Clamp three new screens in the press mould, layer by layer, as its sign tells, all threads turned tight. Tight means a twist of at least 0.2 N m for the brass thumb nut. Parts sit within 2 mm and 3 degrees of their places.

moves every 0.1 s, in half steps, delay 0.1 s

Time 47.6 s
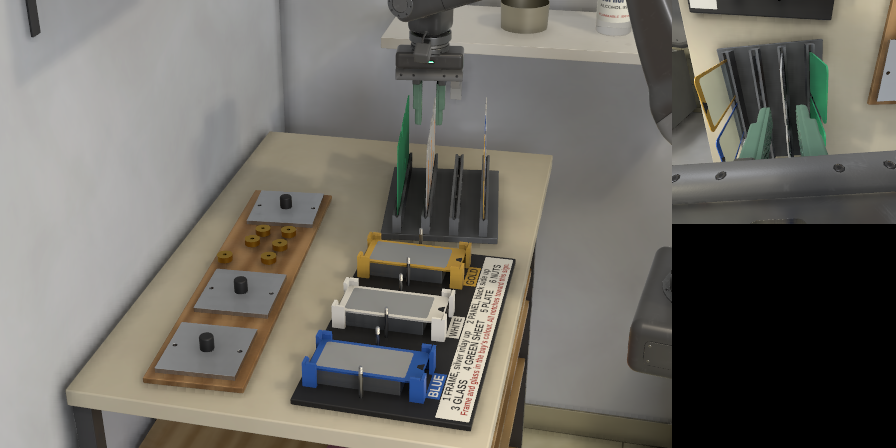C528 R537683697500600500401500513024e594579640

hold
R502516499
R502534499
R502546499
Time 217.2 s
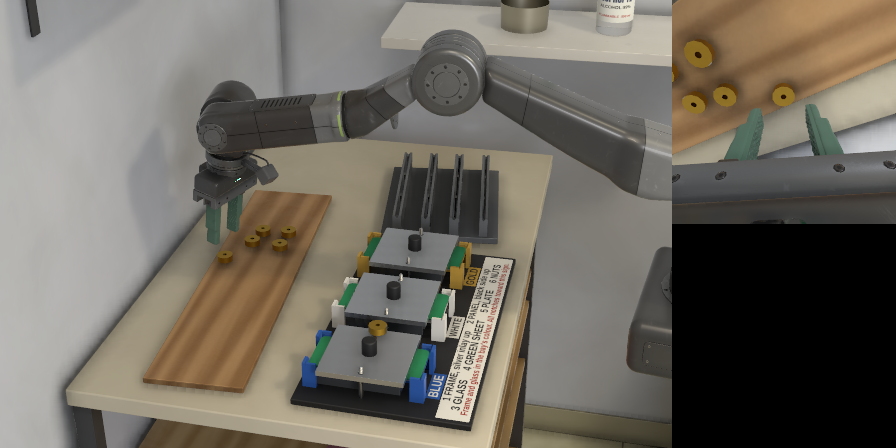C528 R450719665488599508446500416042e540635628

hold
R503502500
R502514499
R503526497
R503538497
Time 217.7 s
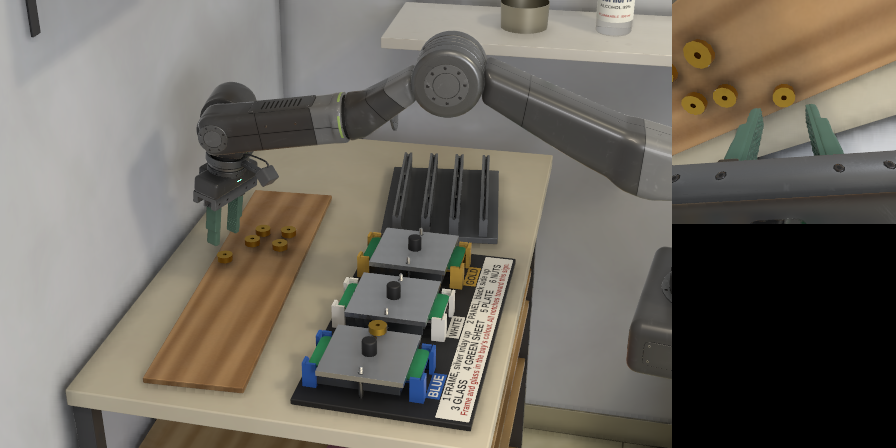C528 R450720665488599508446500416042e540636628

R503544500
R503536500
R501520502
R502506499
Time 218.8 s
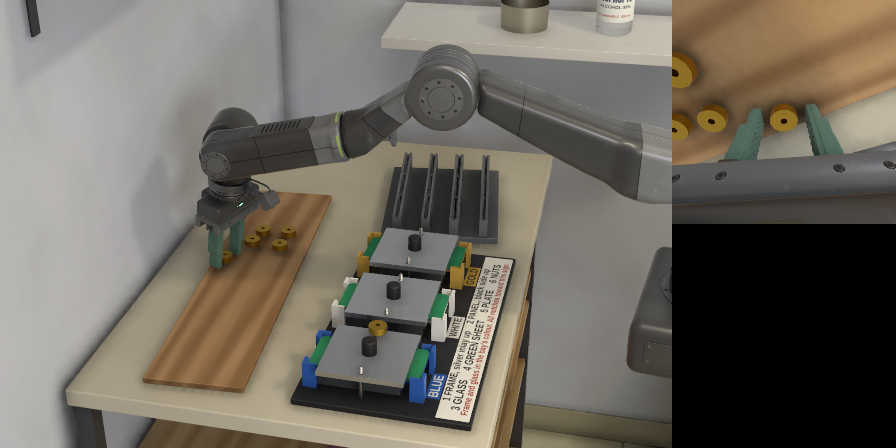C528 R450730664488599508446500416042e538641628

hold
R503498500500500500474
R503496500
R503484500
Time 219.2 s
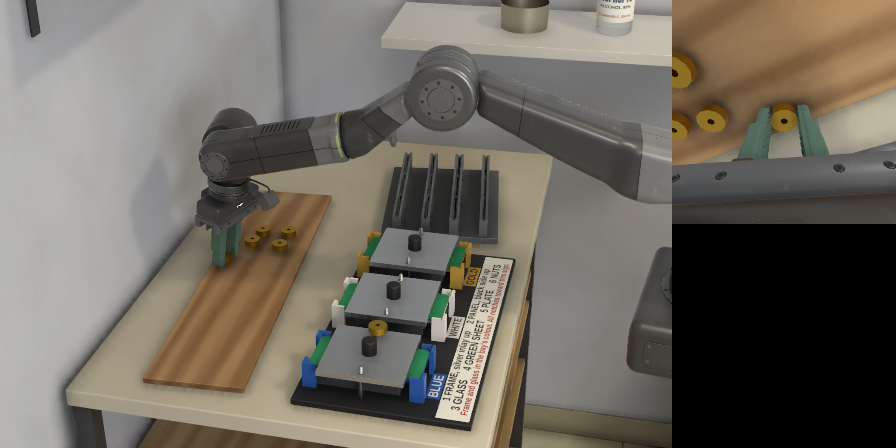C528 R450730664489599508446500416025e538641628

R506470495
R516462476
R527458454
R541468431
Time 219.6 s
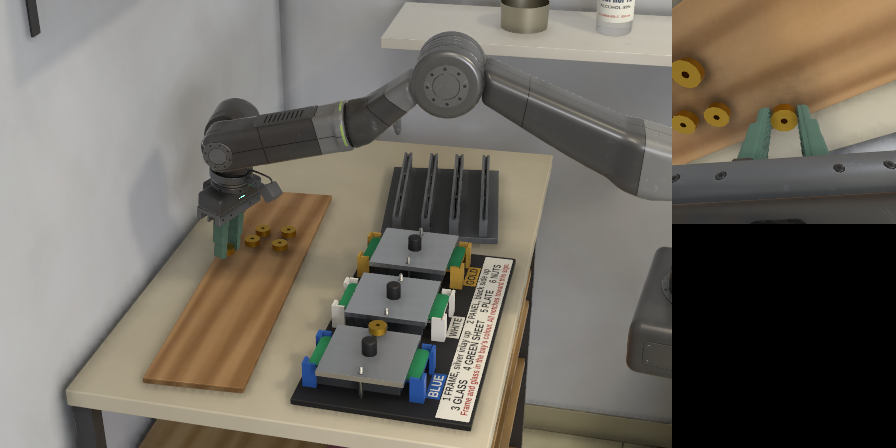C528 R452725661488599508446500416025e540635627

R552480416
R556486408
R556486408
R556486408
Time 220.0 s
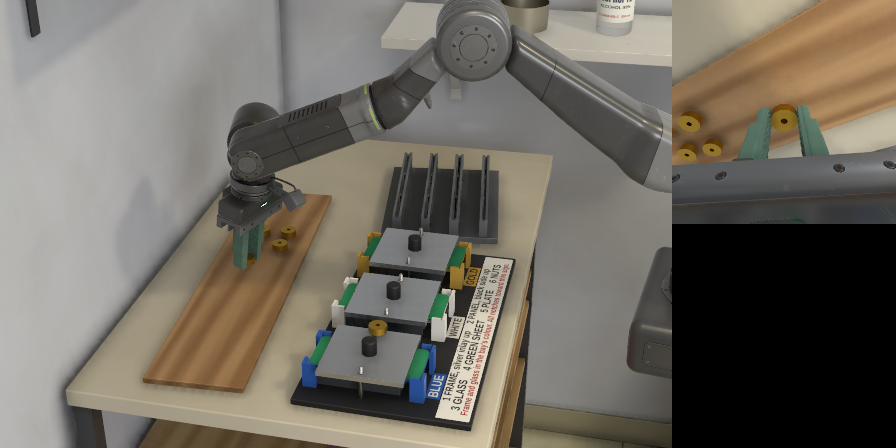C528 R463720642488599508446500416025e547618617

R556488408
R556488408
R556488408
R556486408
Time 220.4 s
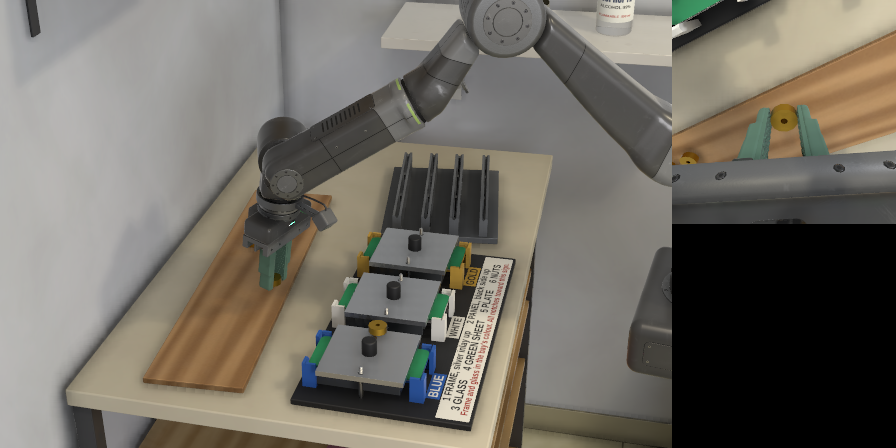C528 R474718622488599508446500416025e554606606

R556486408
R557486410
R557488410
R556488408
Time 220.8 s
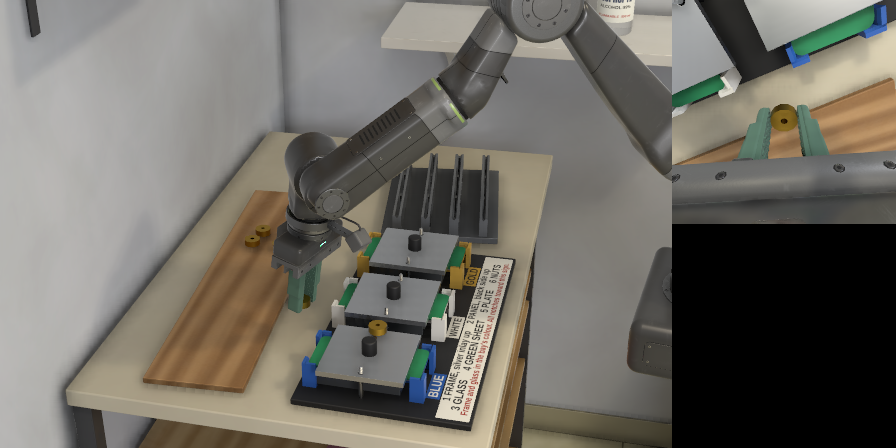C528 R486715602488599508446500416025e562598596

R556488408
R556486408
R556488411
R551494418
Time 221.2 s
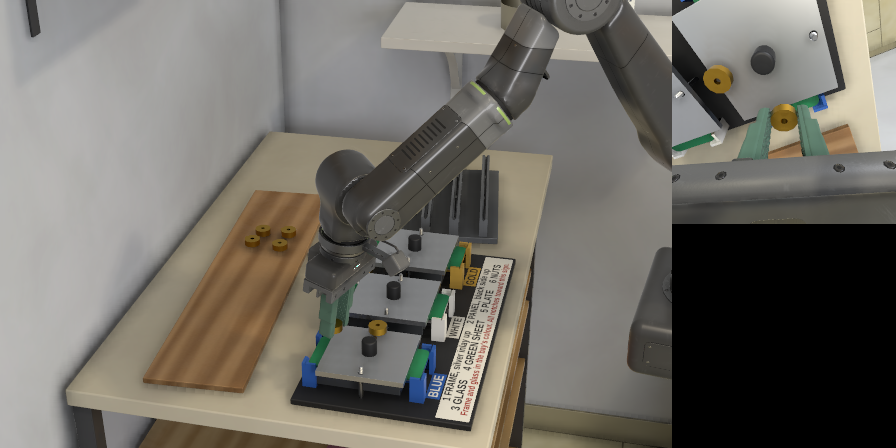C528 R498713581488599508446500416025e571592585

R542502433
R528510455
R514514480
R506508495
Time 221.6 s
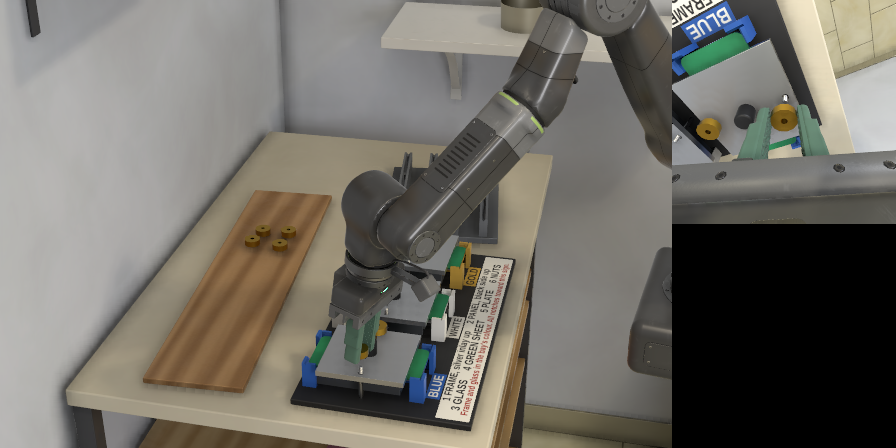C528 R506714568488599508446500416025e576590578

hold
hold
R501504502
R500510500
R502512499
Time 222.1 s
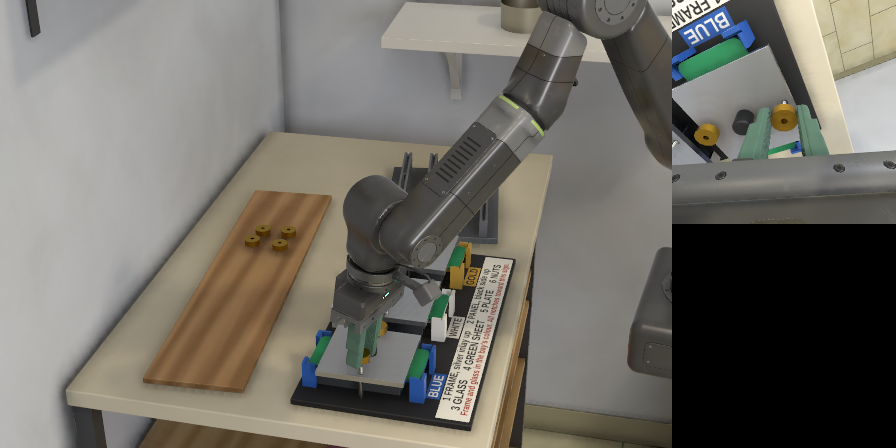C528 R506716568489599508446500416025e576591577

R503510500
R504510502
R501510502500500500510
R501504502
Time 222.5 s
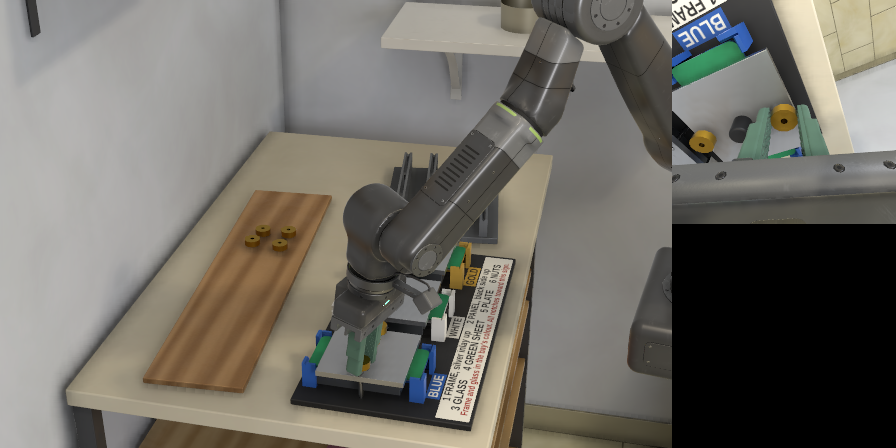C528 R506718568488599508446500416025e574593576

hold
hold
hold
hold
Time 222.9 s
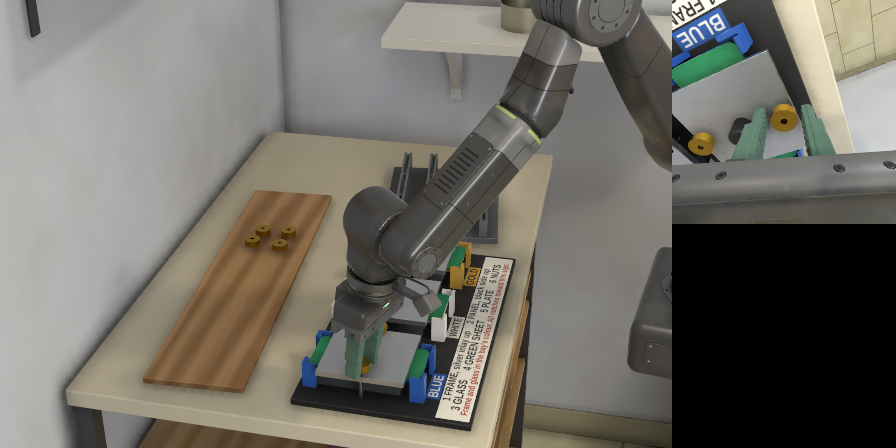C528 R506719568489599508446500416035e574593576

hold
R501498502496500495500
R501500502492500488500
R501500502490500485500
